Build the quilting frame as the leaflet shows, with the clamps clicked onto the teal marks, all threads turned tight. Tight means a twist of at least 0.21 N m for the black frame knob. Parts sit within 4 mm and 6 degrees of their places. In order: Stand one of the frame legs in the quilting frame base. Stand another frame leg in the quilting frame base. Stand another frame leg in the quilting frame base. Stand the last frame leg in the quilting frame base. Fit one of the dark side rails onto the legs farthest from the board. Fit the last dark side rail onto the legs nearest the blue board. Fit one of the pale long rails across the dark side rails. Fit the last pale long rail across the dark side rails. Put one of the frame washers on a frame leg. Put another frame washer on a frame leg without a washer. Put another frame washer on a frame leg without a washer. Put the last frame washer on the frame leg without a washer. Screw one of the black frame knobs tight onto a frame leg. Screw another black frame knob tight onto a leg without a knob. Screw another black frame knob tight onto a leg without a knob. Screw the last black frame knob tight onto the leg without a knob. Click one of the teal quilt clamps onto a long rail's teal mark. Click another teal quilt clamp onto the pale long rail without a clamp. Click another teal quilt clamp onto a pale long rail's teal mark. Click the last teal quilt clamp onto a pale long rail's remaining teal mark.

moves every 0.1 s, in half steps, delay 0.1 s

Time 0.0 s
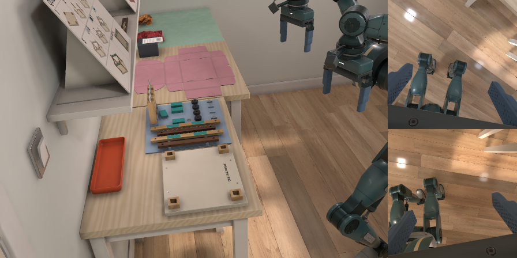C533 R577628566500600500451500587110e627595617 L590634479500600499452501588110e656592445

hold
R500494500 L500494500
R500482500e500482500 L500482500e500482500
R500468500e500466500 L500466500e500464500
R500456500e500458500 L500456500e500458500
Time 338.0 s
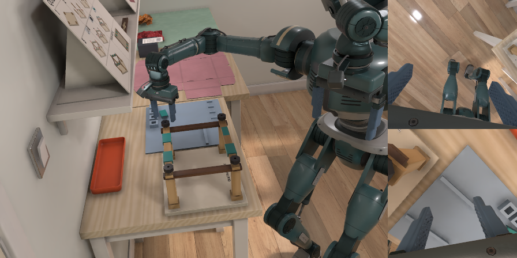C533 R460680548499600499413500549060e506632608 L568613417501600500435501576110e640578424

R489534603500542500500
R489534601500542500500
R489532601500542500500
R487532602500542500500
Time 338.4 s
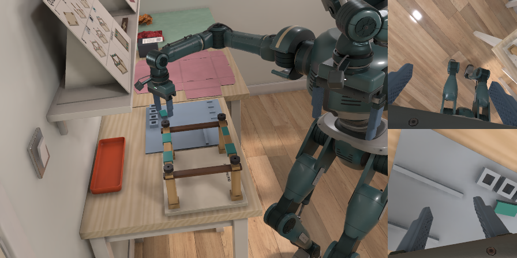C533 R457687571499600499433500574060e515632620 L568613417501600500435501576110e640578424

R488532599500542500500
R490530594500540500500
R492524575500532500500
R494518552500522500500
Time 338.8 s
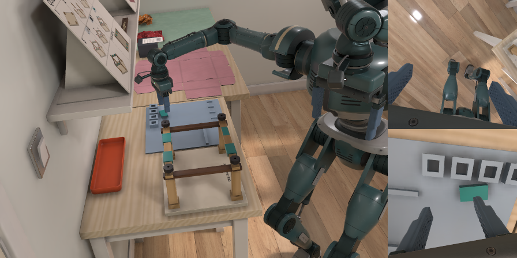C533 R454694592499600499460501592060e522630627 L568613417501600500435501576110e640578424

R497508526502510499500
R500502509
hold
hold
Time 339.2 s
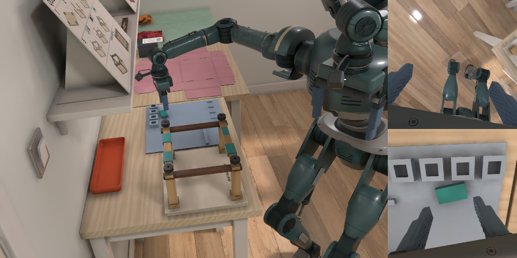C533 R454696600500600500469500595060e523630628 L568613417501600500435501576110e640578424

R494512496
R487526495
R489528496
R496524500
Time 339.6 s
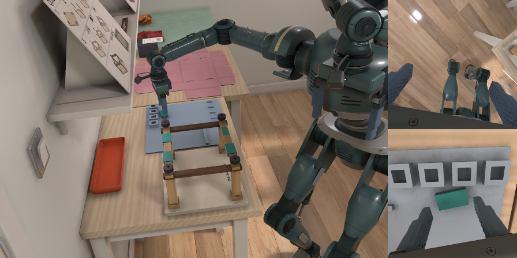C533 R452700599500600500469500595060e521631626 L568613417501600500435501576110e640578424

R500522500
R500522500
R499514498
hold
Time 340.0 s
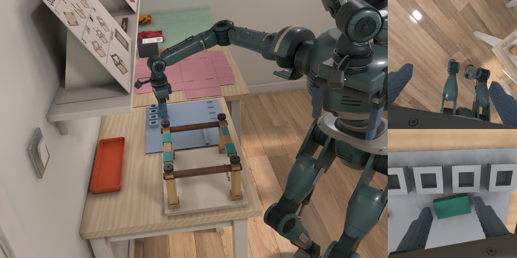C533 R452705599500600500469500595060e520631625 L568613417501600500435501576110e640578424

hold
hold
R500500500498500501460
R500500500498500501460
R501500502500500500460
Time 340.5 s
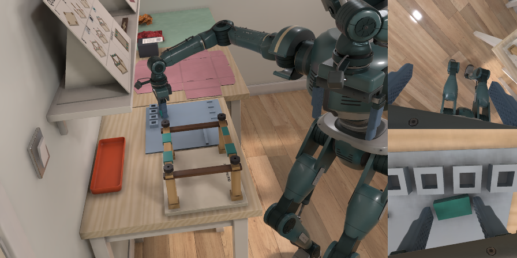C533 R452705599500600499469501595050e520631625 L568613417501600500435501576110e640578424

R500500500500500500460
R500500500500500500490
R500500500500500500490
R500500500500500500490
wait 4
R503474496
R509448487
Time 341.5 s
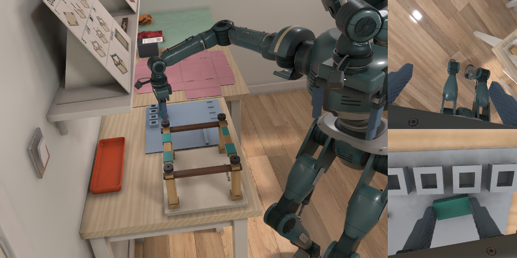C533 R452704599500600499469501595049e521631626 L568613417501600500435501576110e640578424

R527442463502502499500
R543446437502504499500
R550450425500506500500
R553452421
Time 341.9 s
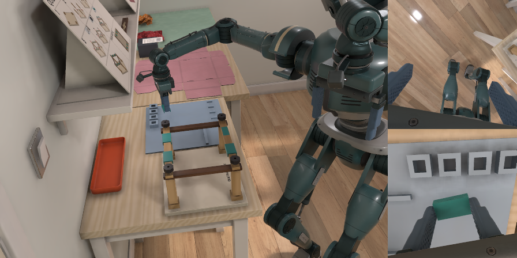C533 R457693591499600500470500596049e523630628 L568613417501600500435501576110e640578424

R554452419499504498500
R555454416499506498500
R555454416499506498500
R556452418499506498500
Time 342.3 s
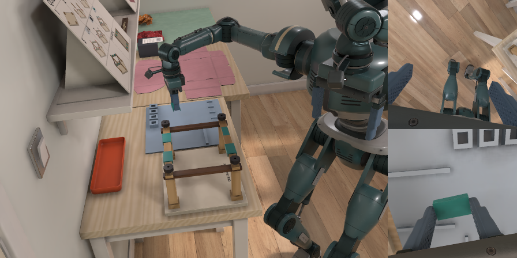C533 R471681571499600500475500597049e522630627 L568613417501600500435501576110e640578424

R556452418499506498500
R556454418500506500500
R556454418499504498500
R556456418499504498500
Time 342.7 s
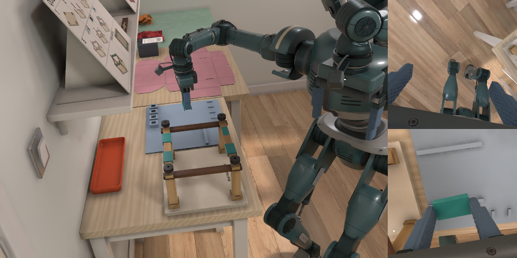C533 R484671553499600500479500598049e514631619 L568613417501600500435501576110e640578424

R557464415499506498500e452496441 Le500500500
R558474412500506500500
R560484412500506500500
R561496411499506498500
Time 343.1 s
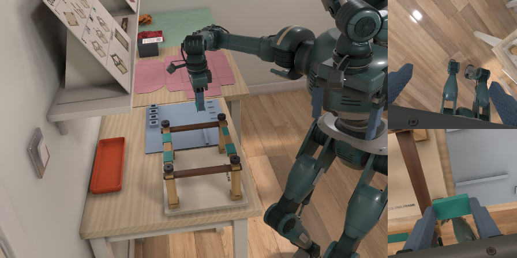C533 R497663534499600500483500599049e503630604 L568613417501600500435501576110e640578424

R561502409
R558506412498504501500
R547504431498506501500
R535502452
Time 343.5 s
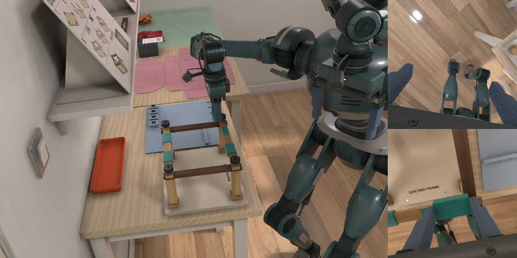C533 R510664515500600500487500599049e496631585 L568613417501600500435501576110e640578424

R517502474
hold
R500500500
hold
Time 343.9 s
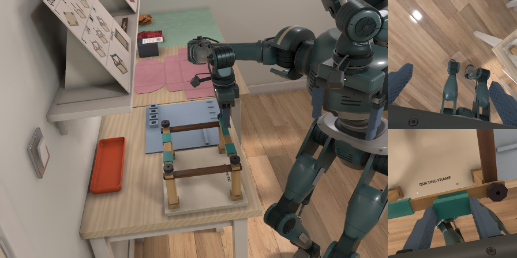C533 R513664511500600499488501599049e495631581 L568613417501600500435501576110e640578424

hold
R500506500e501494506
R500510500e501496506
R498510501
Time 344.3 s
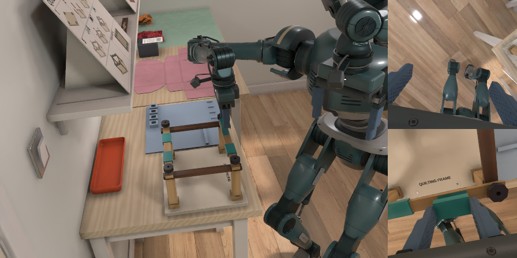C533 R513665511500600499488501599049e495630581 L568613417501600500435501576110e640578424

R500510500
R501512502
R501512502
R500512500499502498500
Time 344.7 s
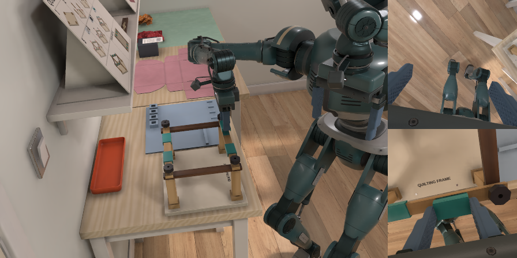C533 R513667511500600499488501599049e495631582 L568613417501600500435501576110e640578424

R499512498
R498512501
R500510500
R500510500
